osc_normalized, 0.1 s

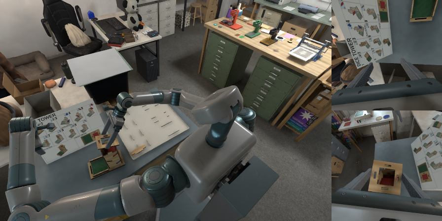R 515 293 250, -7 65 -76, 95 -17 -24, 111. L 666 583 298, 40 14 -90, -91 6 -40, 102. Base. Camera -95 356 1087, 52 -42 -75, -61 -79 2

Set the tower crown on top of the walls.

[-0.001, 0.001, -0.020, 0.005, 0.001, 0.003, -0.58, 0.001, -0.002, 0.001, 0.000, 0.000, 0.000, -0.59, 0.000, 0.000, 0.000]
